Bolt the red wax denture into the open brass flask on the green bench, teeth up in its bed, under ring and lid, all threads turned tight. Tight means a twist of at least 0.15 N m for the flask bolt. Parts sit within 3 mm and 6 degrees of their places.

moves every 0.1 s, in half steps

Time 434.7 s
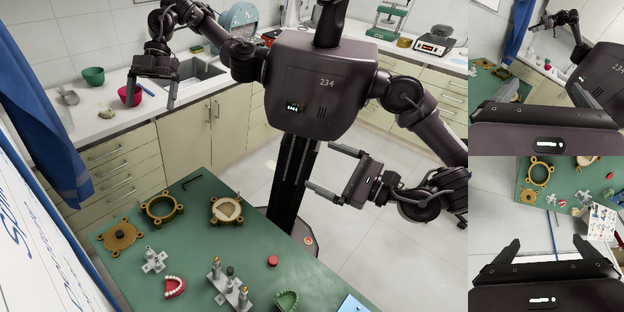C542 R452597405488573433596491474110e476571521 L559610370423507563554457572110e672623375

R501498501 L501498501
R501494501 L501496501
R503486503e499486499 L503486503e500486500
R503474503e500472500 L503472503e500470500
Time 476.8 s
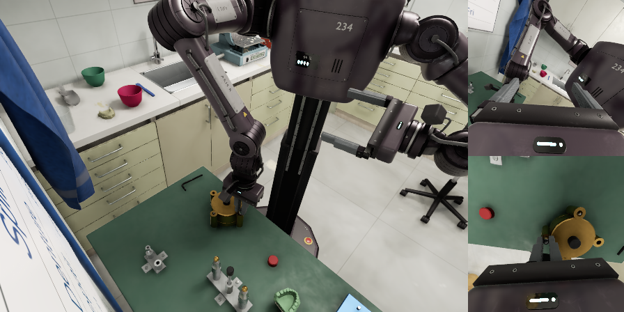C542 R516671377500600500415500553011e478540397 L560574370423507563555457572110e672587375

hold
hold
R500502503499546499500e476528513
R500502503499594499500e440566537
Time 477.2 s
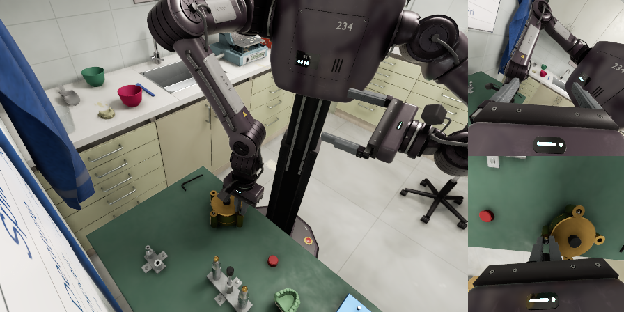C542 R516671377500600500423500564011e476542398 L560574370423507563554456572110e672587375

R500502503499610499500e436582546
R499502501500610500500e454570539
R499502501499610501500
R499502501499610501500
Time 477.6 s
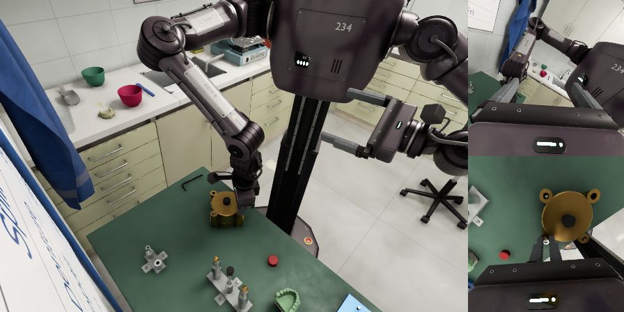C542 R516671378500600500495500600011e465556406 L559574370423507563554456572110e672587375

R499502501500612500500
R499502501500612500500
R499502501499610501500
R499502501499610501500
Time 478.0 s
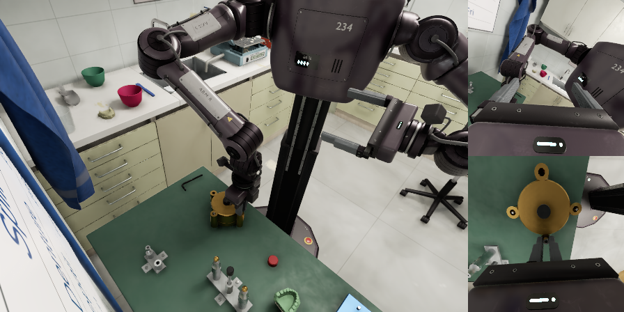C542 R516671378500600500571500570011e462563410 L560574370423507563554457572110e672587375

R499502501500610500500e495526514
R499502501500610500500
R499502501499612501500
R499502501499612501500e499516507
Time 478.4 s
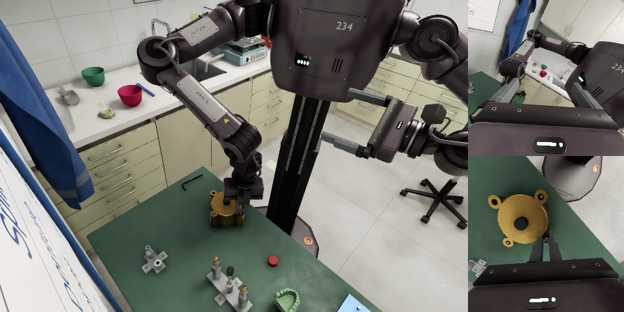C542 R516671378500600500600500494011e461569414 L560574370423507563555457572110e672587375

R499502501500610500500
R499502501500610500500
R499502501500610500500e500524511
R497502503500610500500
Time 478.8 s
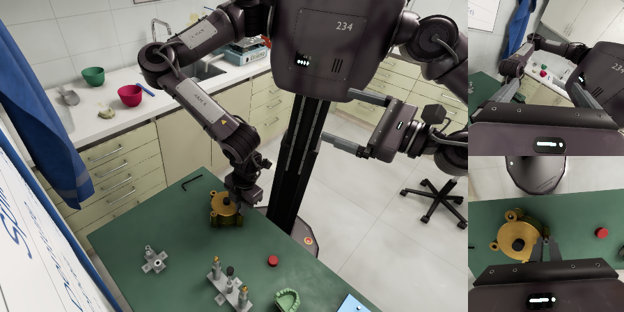C542 R516671378500600500562500422011e460572416 L560574370423507563554456572110e672587375

R497502503500610500500
R497502503500612500500
R497502503500612500500e504518507
R497502503500610500500
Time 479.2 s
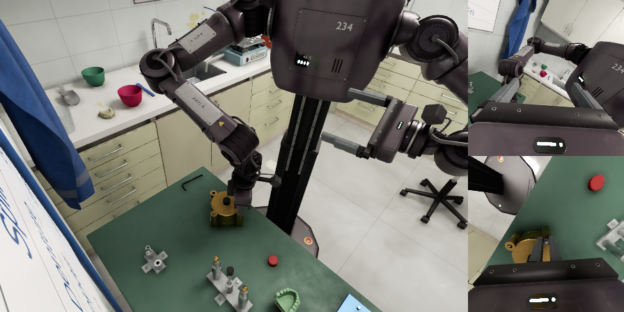C542 R516671377500600500483500401011e460577419 L560574370423507563554457572110e672587375

R497502503500610500500e503504500
R497502503500612500500
R497502503500610500500e503502497
R497502503500610500500e501498496
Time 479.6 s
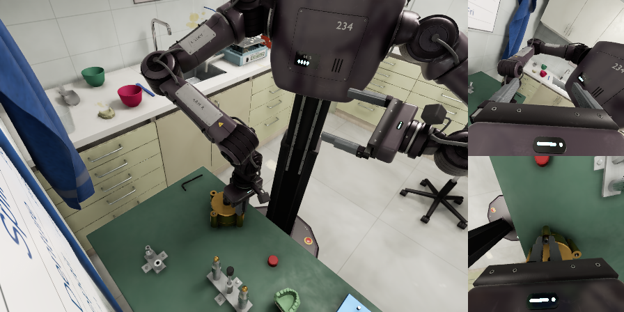C542 R516671377500600500416500446011e460578420 L560574370423507563554456572110e672587375

R497502503500610500500e501502499
R497502503500604500510e501506501
R497502503500566500500
hold
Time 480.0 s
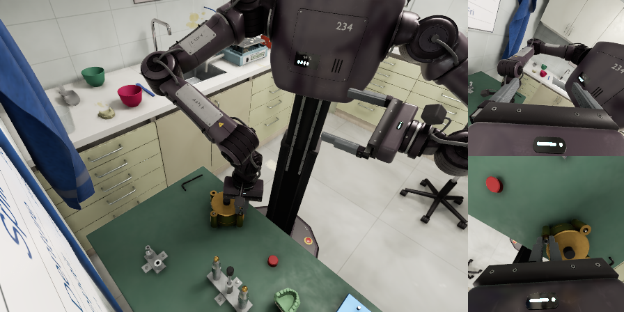C542 R516671377500600500401500512011e461579420 L560574370423507563554456572110e672587375

hold
hold
hold
hold
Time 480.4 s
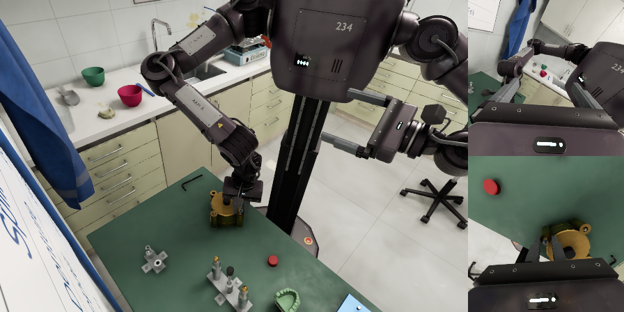C542 R516672377500600500401500513021e461579420 L559574370423507563554456572110e672587375

hold
R500498503500454500500
R500498503500408500500
R500498500500394500500e500478486
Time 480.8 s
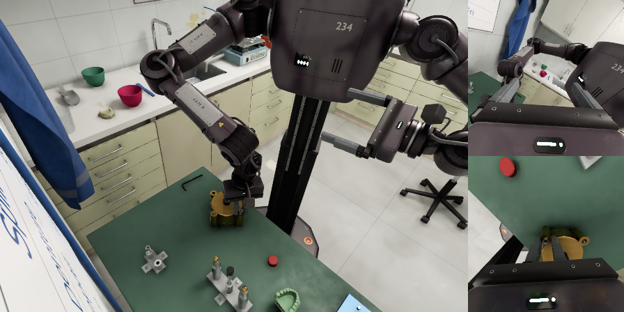C542 R516672378500600500405500469021e460578419 L559574370423507563554457572110e672587375

R499500501500392500500
R500500503500392500500
R500498503500392500500e503474483
R500498503500392500500
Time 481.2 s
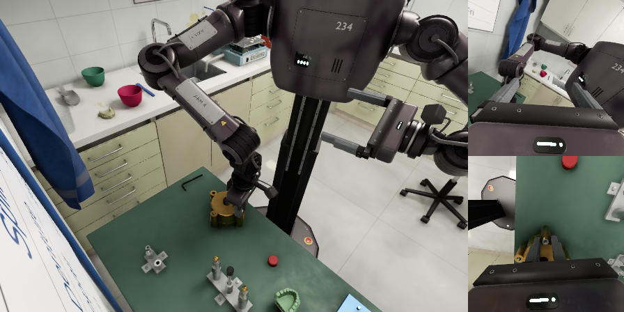C542 R516671377500600500458500409021e461572416 L559574370423507563554457572110e672587375

R500498503500392500500
R500500503500392500500e505476483
R500498503500392500500
R499498504500392500500
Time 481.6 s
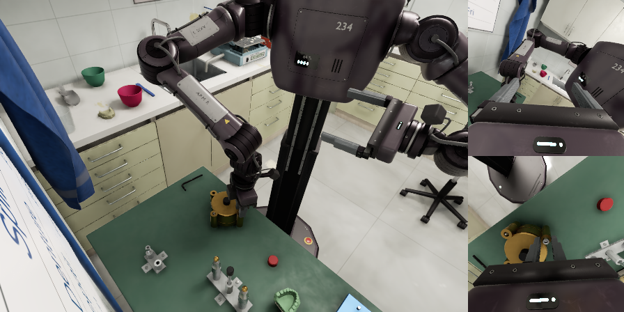C542 R516671378500600500538500408021e461567413 L559574370423507563554456572110e672587375

R500498503500392500500e505470483
R499500501500392500500
R499500501500392500500
R500498503500392500500
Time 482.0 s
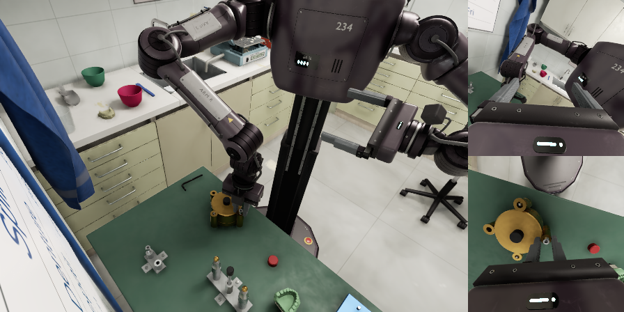C542 R516672377500600500594500466021e463561409 L560574370423507563554456572110e672587375

R500498503500392500500e512470481
R499498504500392500500e510478487
R500498503500392500500e507492493
R500500503500392500500e503500497
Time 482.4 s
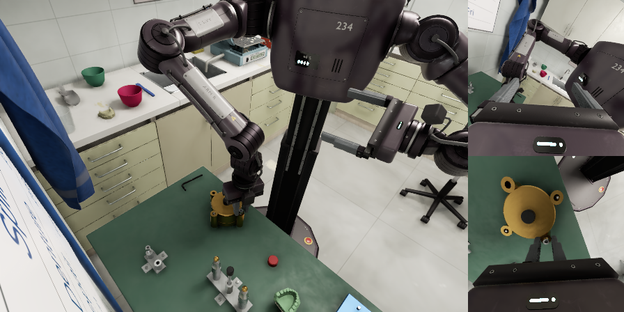C542 R516671377499600500589500546021e465557407 L560574370423507563555456572110e672587375

R497500503500392500500e501498499
R499498501500392500500e499502501 L499498504
R499498501500392500500e501500499
R499500504501392499500e501500499
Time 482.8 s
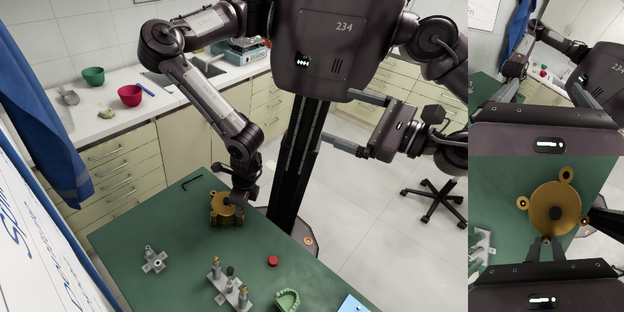C542 R516671378500600500526500597021e465557407 L559574370423507563554456572110e672587375

R500500503501392499500
R499498501500392500500
R500498503500392500500
R500498503500394500500
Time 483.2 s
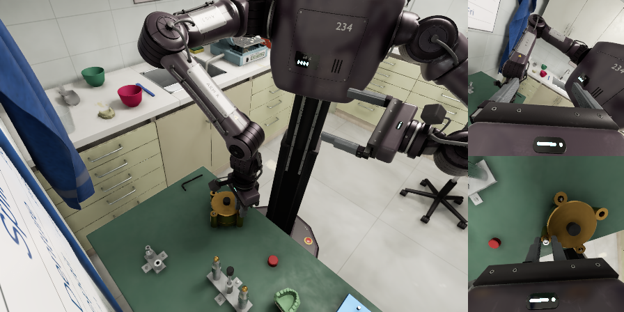C542 R516671378500600500446500584021e467552404 L559574370423507563555457572110e672587375

R500500503500402500500e536454471
R500500503500436500500e535456472 Le497498497
hold
hold
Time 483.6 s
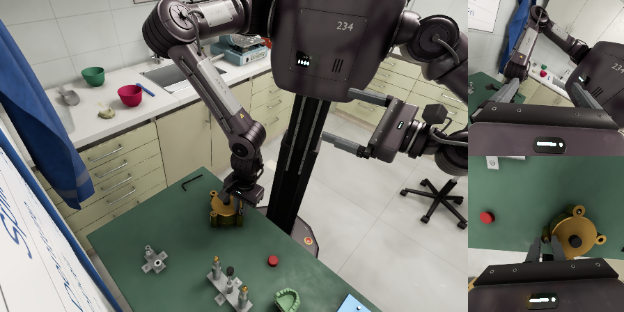C542 R516671377500600500419500558021e473545400 L560574370423507563555457572110e672587375

R497500506500500500478
R497498503
hold
hold
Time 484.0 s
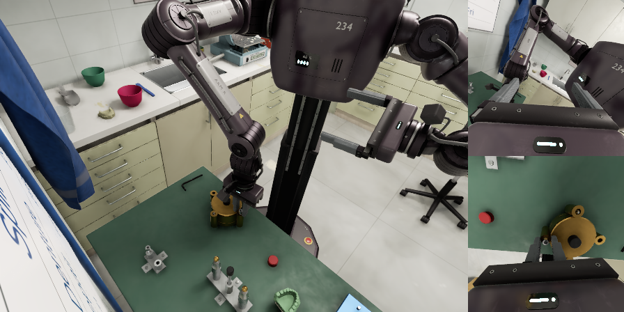C542 R516671377500600500419500558016e473545400 L559574370423507563555456572110e672587375

hold
hold
hold
hold
R500500503500548500500
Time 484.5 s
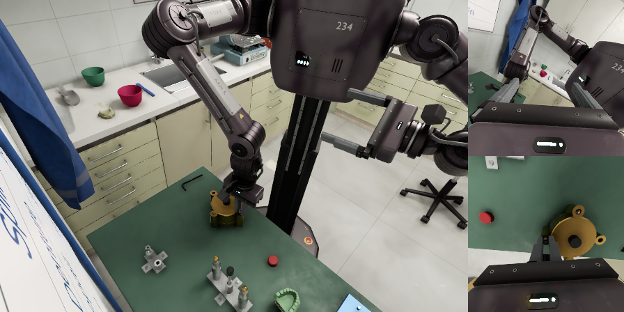C542 R516671377499600500422499562011e473545400 L560574370423507563554457572110e672587375

R500500503499594499500e469540520
R500500503499608499500e460554533
R500500503499610499500e465566536
R500500503499610499500
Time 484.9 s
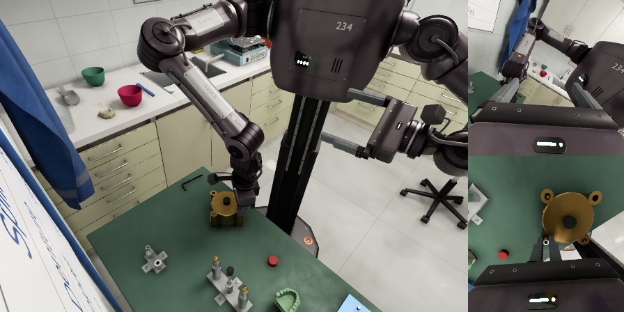C542 R516671378500600500493500600011e465555406 L559574370423507563554456572110e672587375

R499500501499608499500
R499500501500608500500
R500500500500610500500
R500500500499610501500
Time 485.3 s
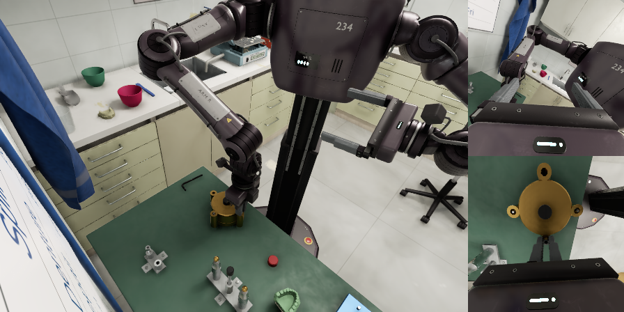C542 R516671378500600500569500572011e462563410 L560574370423507563554457572110e672587375

R500500500499610501500
R499500501499610501500
R499500501499608501500e497516509
R499500501499608501500
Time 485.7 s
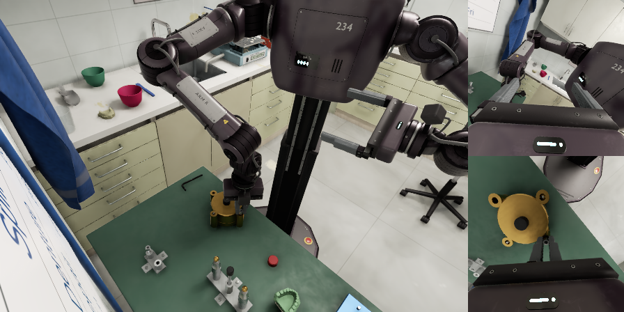C542 R516672378500600500600500497011e461568414 L560574370423507563555457572110e672587375

R499500501499610501500
R499500501499610501500e500520508
R499500501500608500500
R499500501500608500500
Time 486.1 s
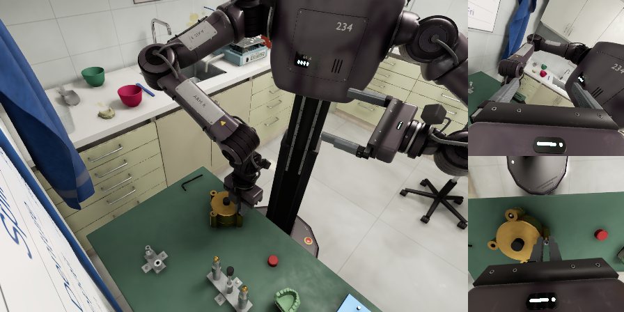C542 R516672377500600500565500424011e460573417 L560574370423507563554456572110e672587375

R499500501500610500500
R497500503500610500500
R497500503501610501500
R499500504501610501500e504514504
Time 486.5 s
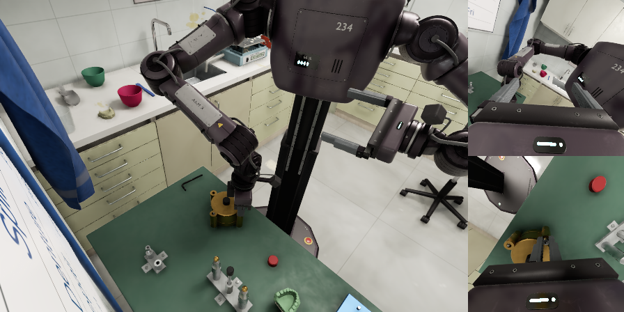C542 R516672377500600500487500401011e460579420 L560574370423507563554457572110e672587375

R499500504500608500500e503496494
R499500504500608500500
R499500504500610500500e504504499
R499500504500610500500e503492491
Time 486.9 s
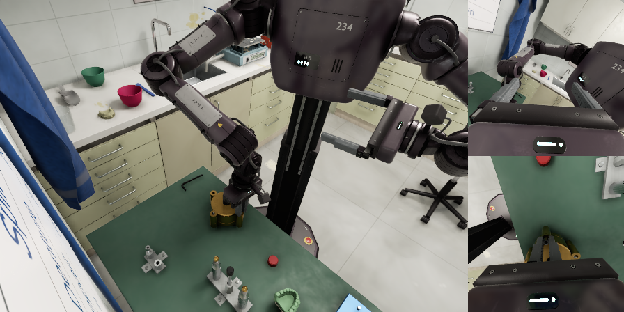C542 R516672377500600499417500444011e460579420 L560574370423507563555457572110e672587375

R500500506500608500500
R500500506500608500500e503510503
R500500506501602499510
R500500503500564500500
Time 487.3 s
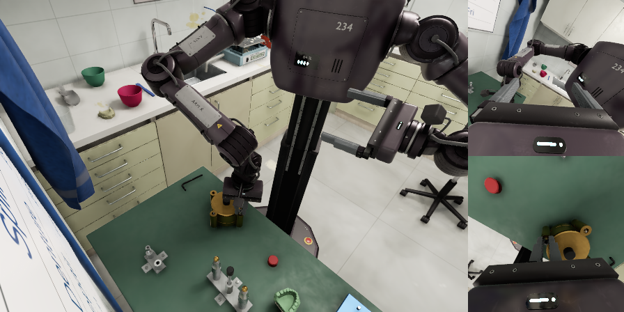C542 R516672377500600500401500516011e461580421 L559574370423507563555456572110e672587375

R500500503500522500500
hold
hold
hold
R500498503
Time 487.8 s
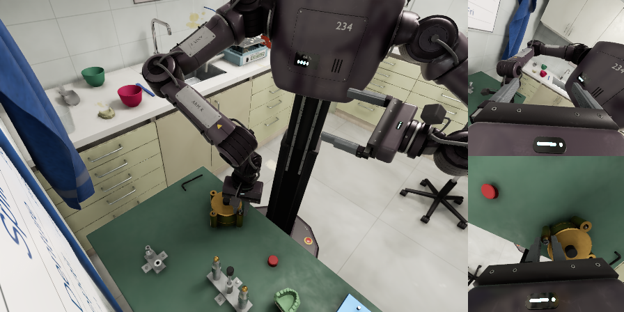C542 R516672377500600500402500520021e461581421 L559574370423507563554456572110e672587375

hold
hold
R500498503500454500500e500476483
R499500501500406500500e497458475
R500498500500392500500
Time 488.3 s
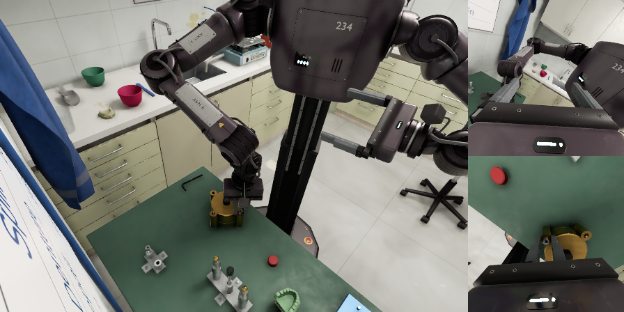C542 R516672377500600500401500485021e461576418 L559574370423507563554457572110e672587375

R500498503500392500500
R500498503500390500500
R500500503500390500500e503474483
R500500503500392500500
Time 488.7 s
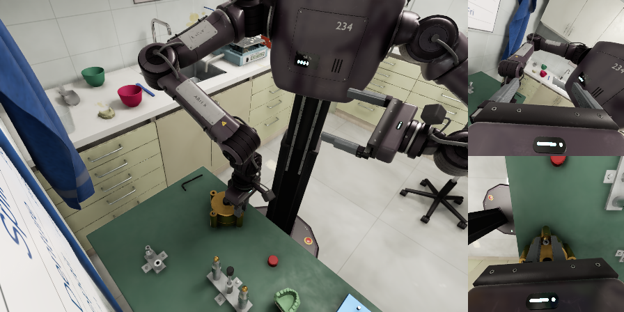C542 R516672377500600500444500417021e461571415 L559574370423507563554456572110e672587375

R500498503500392500500
R500498503500390500500
R499498501500390500500
R500498503500390500500
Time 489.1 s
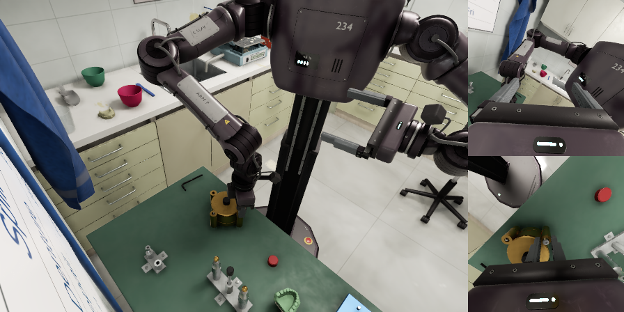C542 R516672377500600500525500403021e462567412 L559574370423507563554456572110e672587375

R500498503500392500500
R500500503500390500500
R500500503500390500500
R499498501500392500500e510468481
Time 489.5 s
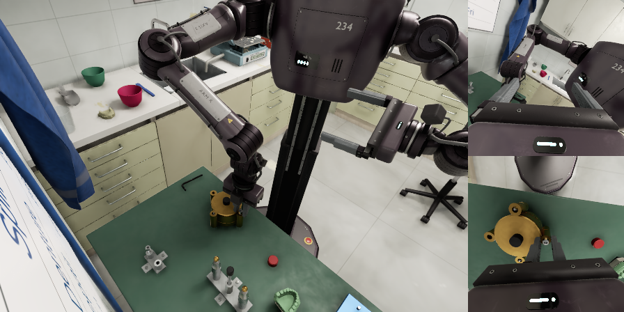C542 R516672377499600500589500454021e463562409 L559574370423507563554456572110e672587375

R497498503500392500500
R500498503500390500500
R500498503501390499500e504494496
R499500501500390500500
